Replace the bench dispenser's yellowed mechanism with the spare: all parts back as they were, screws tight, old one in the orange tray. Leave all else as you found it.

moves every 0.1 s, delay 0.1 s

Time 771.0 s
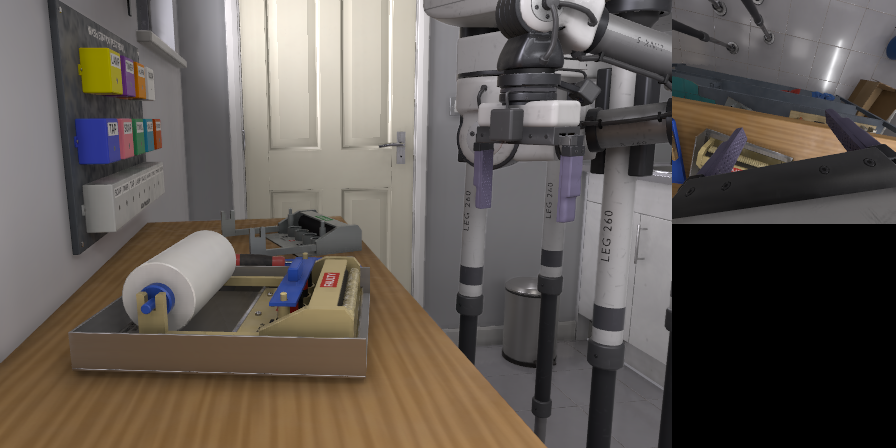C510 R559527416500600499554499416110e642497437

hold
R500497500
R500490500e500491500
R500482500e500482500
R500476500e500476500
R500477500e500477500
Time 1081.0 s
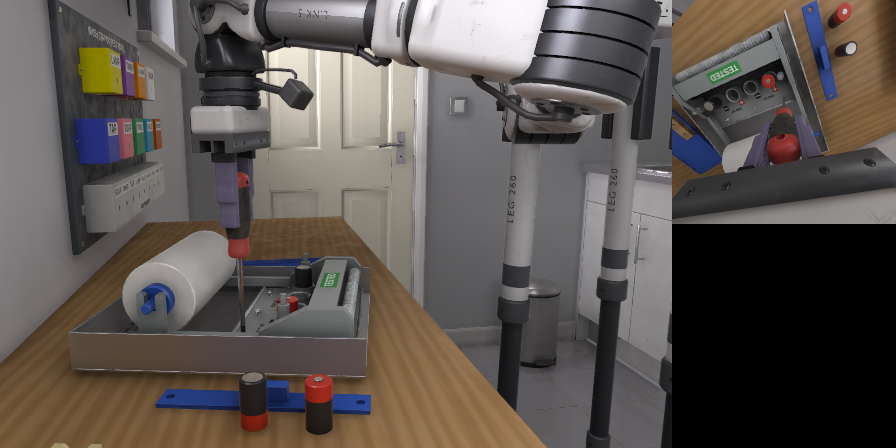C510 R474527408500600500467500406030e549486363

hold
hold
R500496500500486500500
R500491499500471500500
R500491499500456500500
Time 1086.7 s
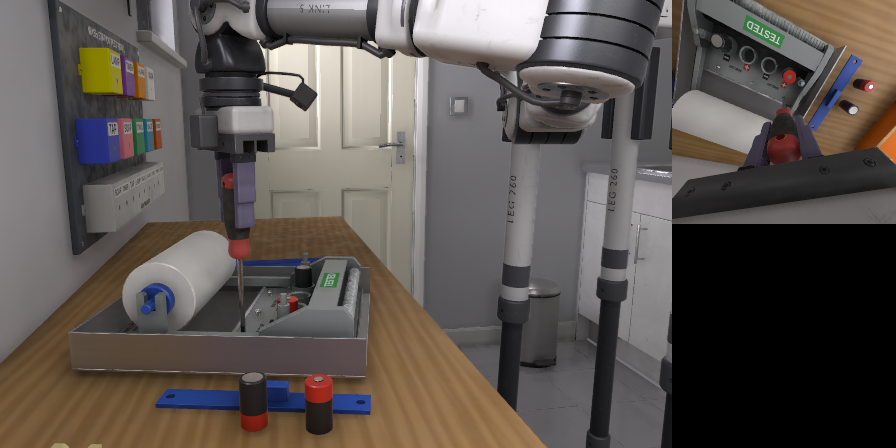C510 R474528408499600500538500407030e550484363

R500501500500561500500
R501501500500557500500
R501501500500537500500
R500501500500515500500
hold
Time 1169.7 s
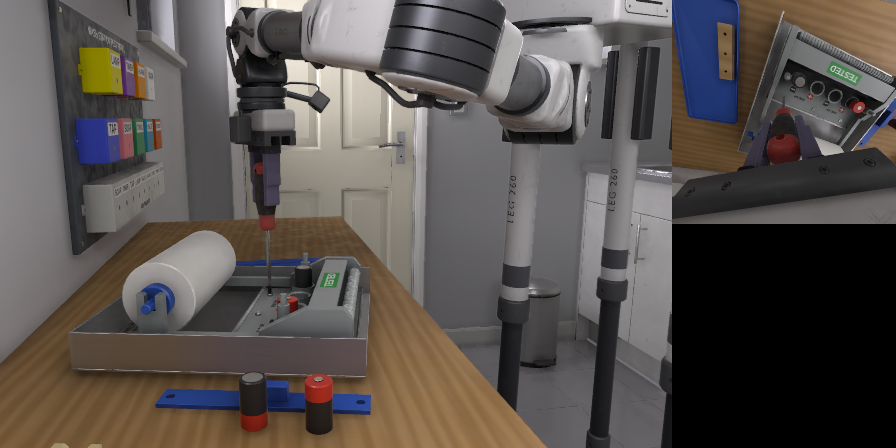C510 R476528450500600500552500415030e525483375

R500501500501525500500
R500501500501549500500e499506500
R500501501500562500500e501497499
R500501501500560500500
R501501501500541500500
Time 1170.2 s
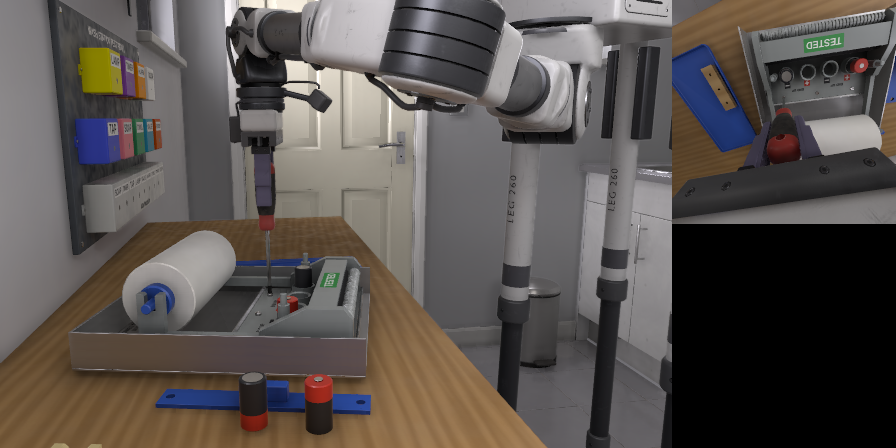C510 R476528450500600500482500402030e525483375

hold
hold
R500501500
R500501500500504500500
R500501500500514500500
R500501500500526500500
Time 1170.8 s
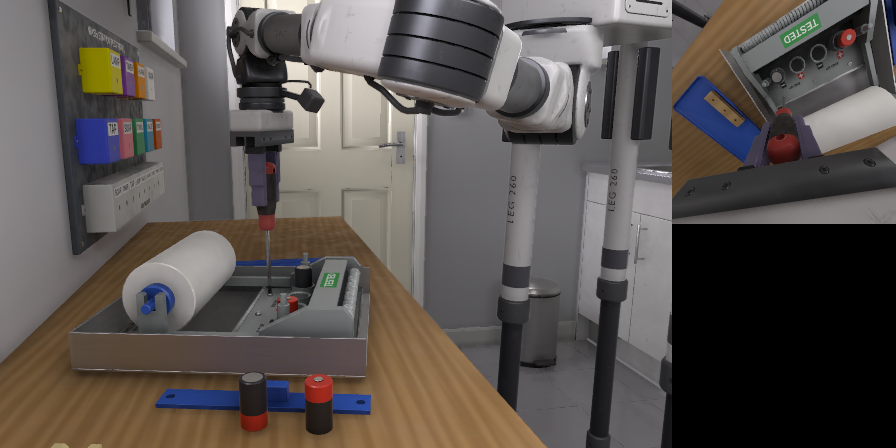C510 R476528450500600500466500406030e524484375

R500501500500533500500
R501501501500533500500
R501501501500522500500
R501501500500511500500
R500501500
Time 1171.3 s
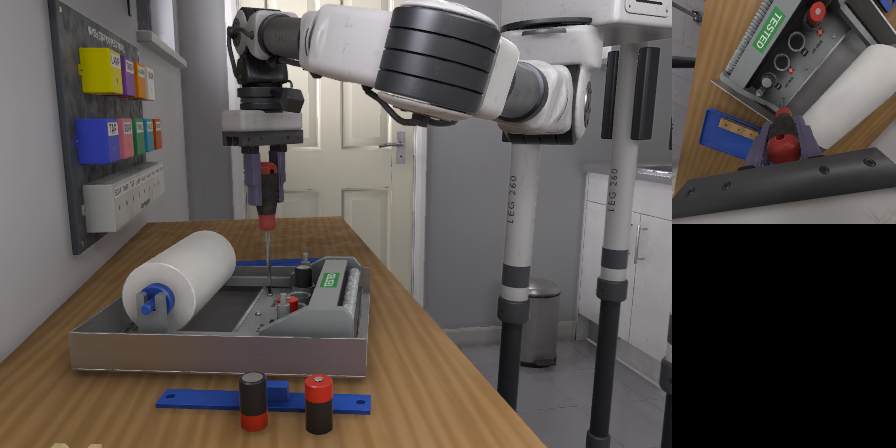C510 R476528450500600500431500428031e524487375

hold
R500501501500502500500
R500501501500497500500
R500500500500492500500
R500495500
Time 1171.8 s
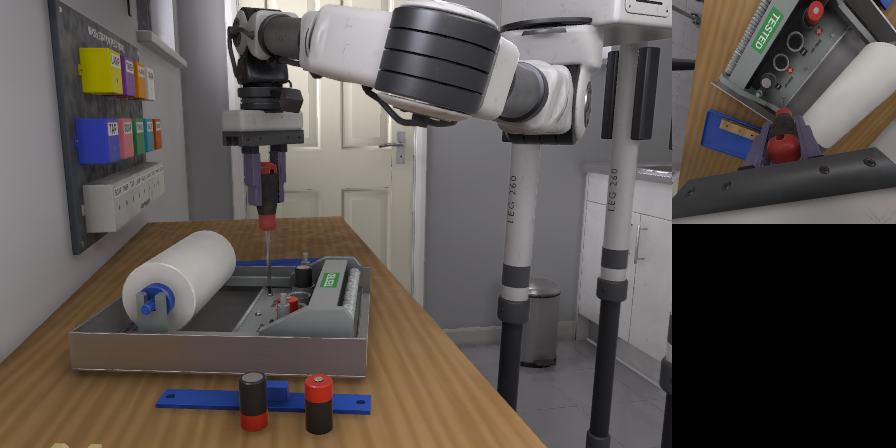C510 R476528450500600500433500425030e524486375

R500489500500496500500
R500480500
R500473501
R501463502500499500500e502468505
R502457507500497499500e504454508
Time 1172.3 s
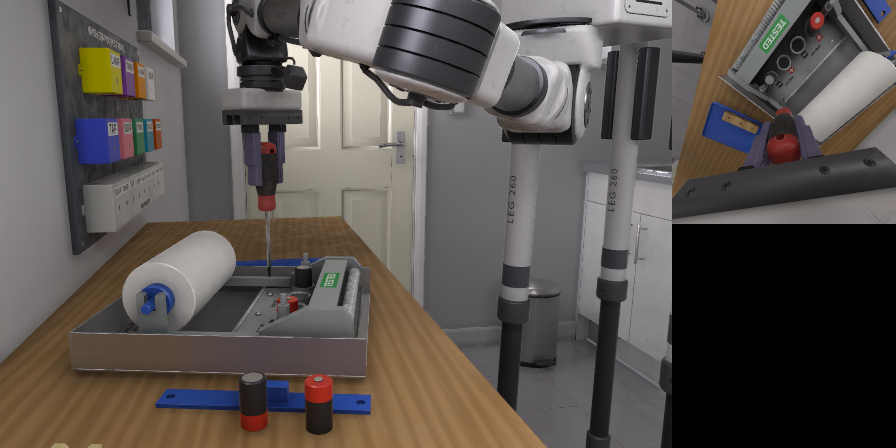C510 R477517450500600500436500423030e524479376

R508464523500490500500e497457515
R513479539500483500500e487468522
R516492548500479500500e480478526
R517498550500478499500e476484529
R518500551500477500500e476484532
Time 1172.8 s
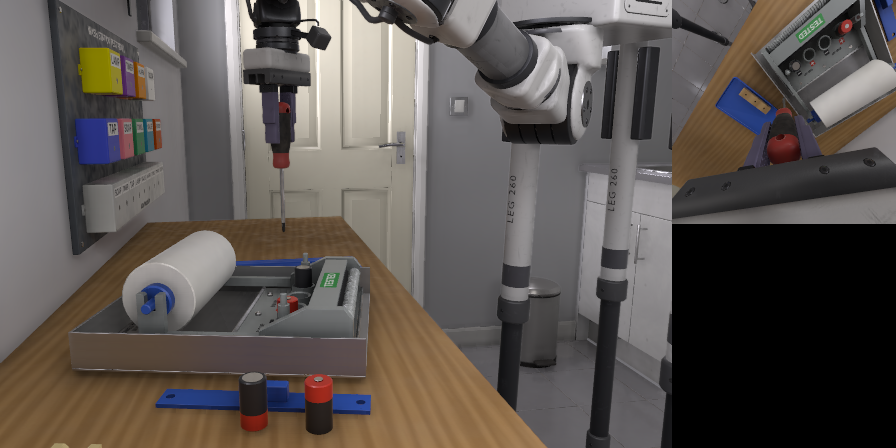C510 R482506469500600500460500408030e517463387

R518500551500477500500e478482535
R518500551500477500500e472496537
R517501551500477499500e469504540
R515506550501478497500e472504542
R512512546500479493500e475506540
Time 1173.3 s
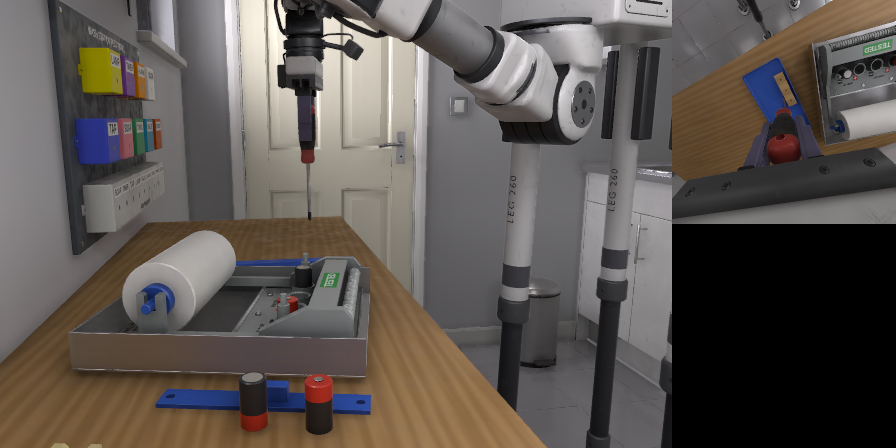C510 R491507495501600500499500400030e503460407

R504524532501485487500
R495534516502492481500
R489539504503497479500
R489536500503499481500
R491532499502500485500
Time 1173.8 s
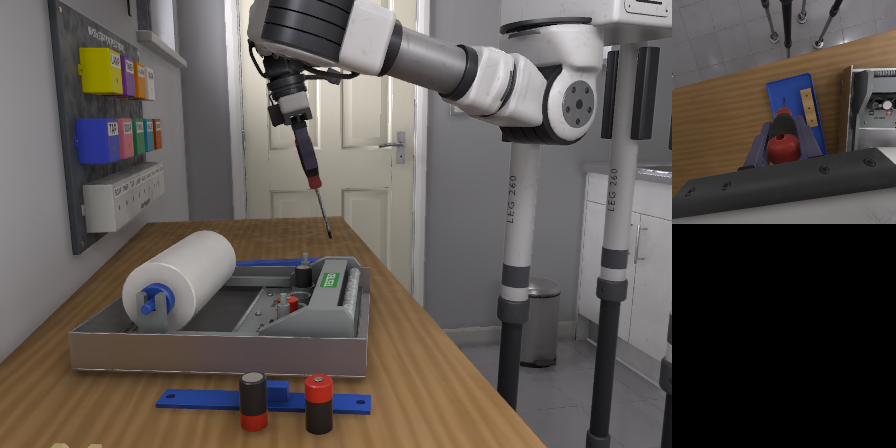C510 R489523504531595504514500401030e494475415

R493528499501500488500
R495525499501500493500
R498520500
R500512500500500500500
hold
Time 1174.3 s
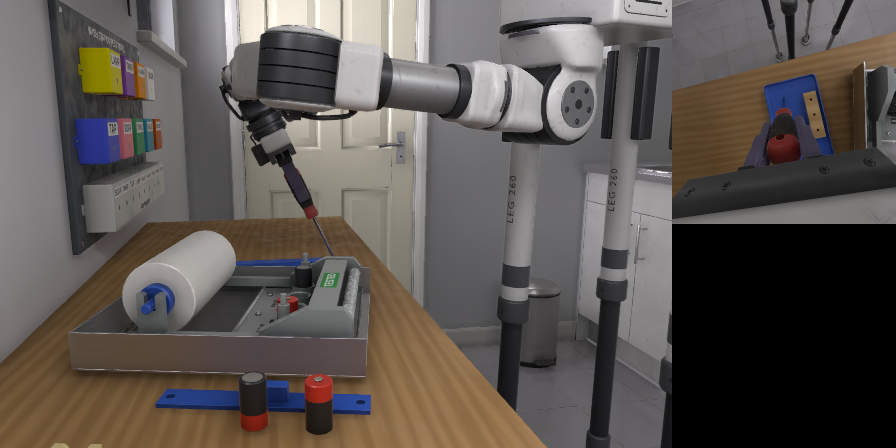C510 R487535504542591506514500401030e492485415

hold
hold
R491503498500500503507
R482508497499500506500
R474515496499500508500
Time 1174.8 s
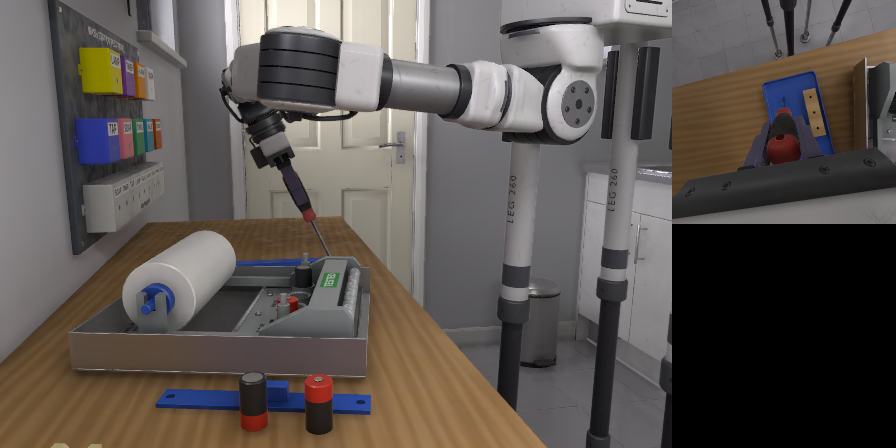C510 R484536503539592505514500401031e492485416

R471521497499500511500
R471525497499500512500
R471529497498500513500
R473532497498500513500
R476534497499500513500
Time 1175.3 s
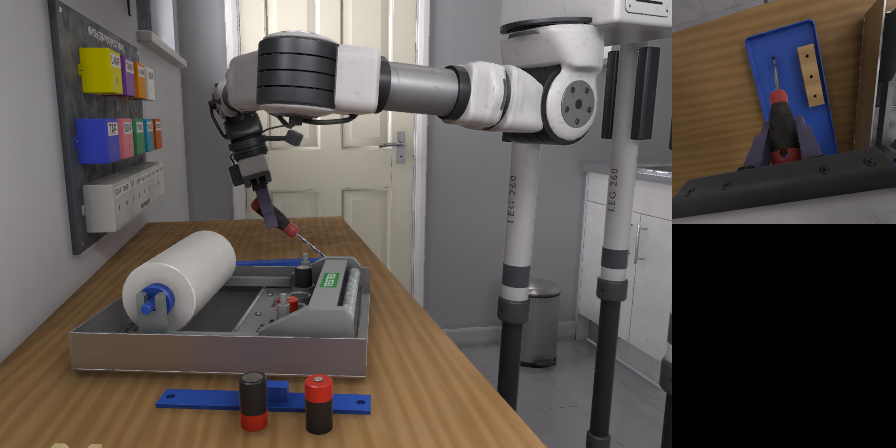C510 R469549501520598502514500401031e491487417

R481534497499500513500
R485533498499500512500
R489529499499500510500
R493523499499500508500
R497514500
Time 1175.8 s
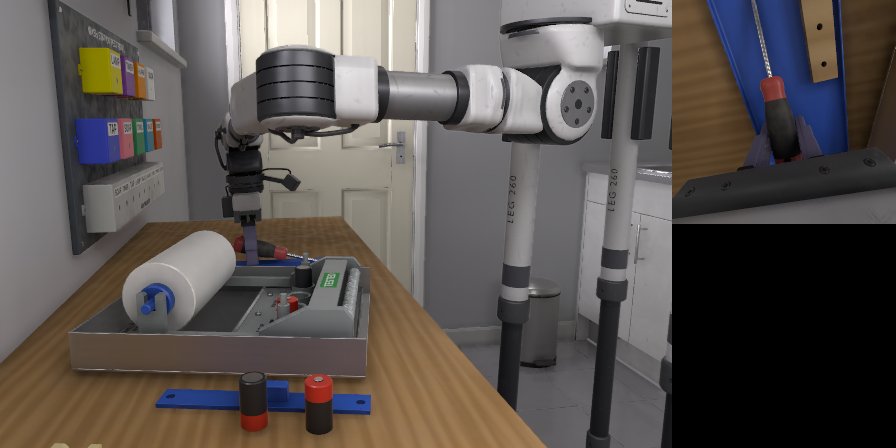C510 R462565500502600500514500401031e491491417

R499505500
hold
hold
R500499500500500500510
hold
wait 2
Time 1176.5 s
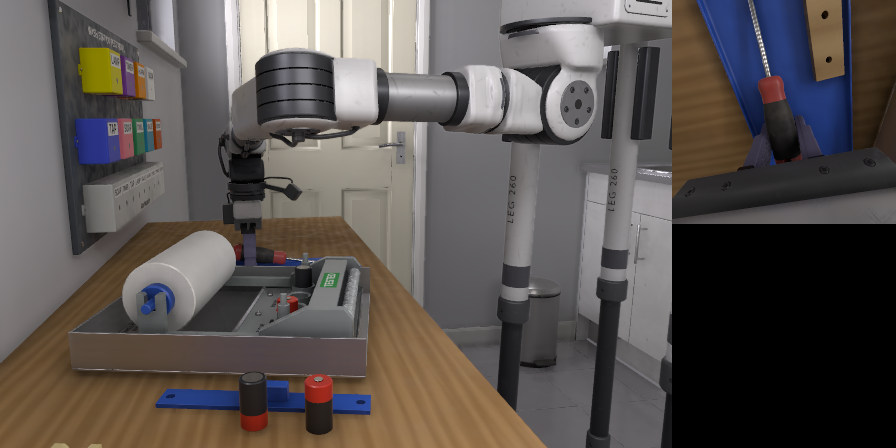C510 R461566500500600500514500401034e491491417

hold
hold
R500499500
R500492500
R500484500
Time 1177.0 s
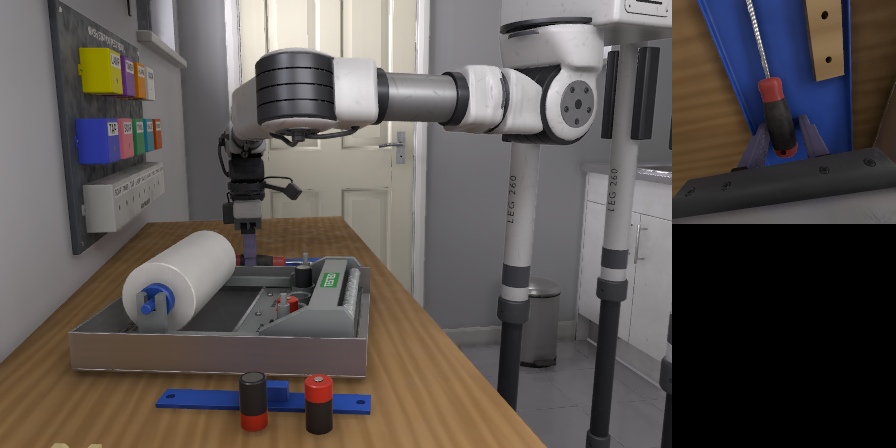C510 R461566500500600500514500401041e491491417

R500479500
R500480500
R500487500
hold
hold
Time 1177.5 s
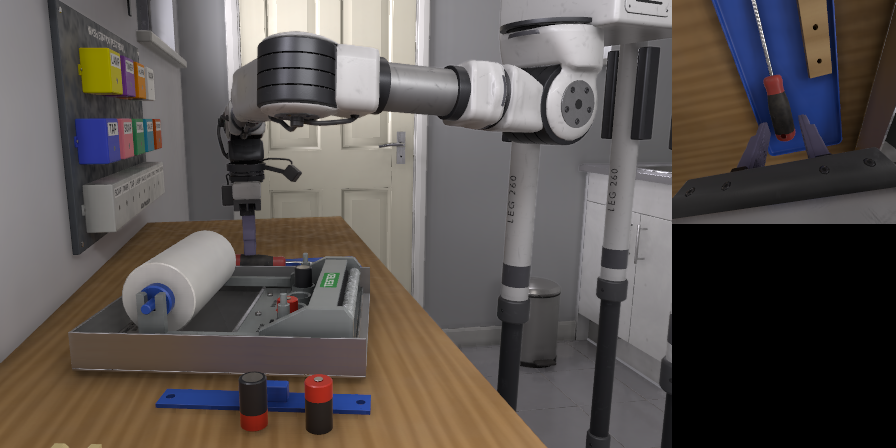C510 R462557500500600500514500401041e492487416

hold
R500489500500500500493
R500476499
R500461494500498501500
R502455486500496500500
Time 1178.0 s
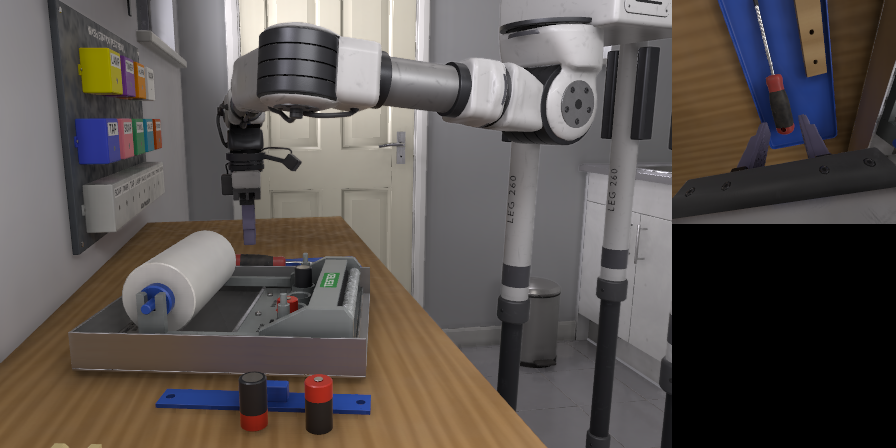C510 R462549499500600500514500401041e493482415

R504461472500492500500
R506473458500488500500
R507487449500485500500
R508495446500484499500
R508500445500484499500
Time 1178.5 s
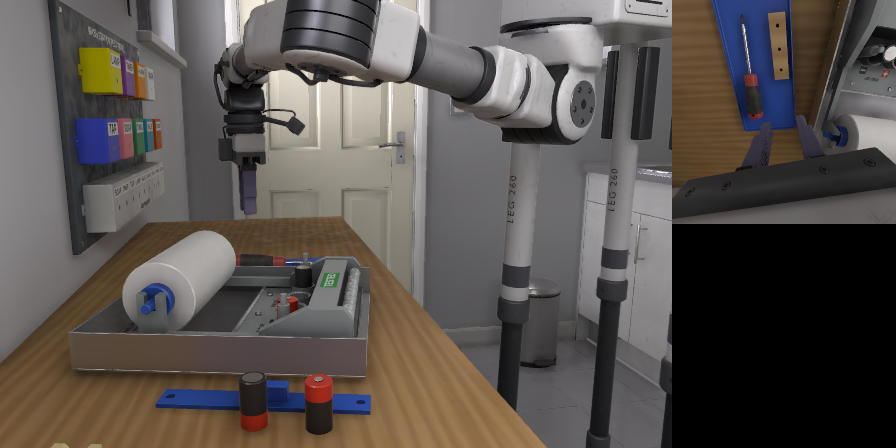C510 R465536479500600501535501406034e504475397

R508500445499484499500
R508500445499484500500
R508500446500484500500
R508500446500483500500
R508500446500483499500
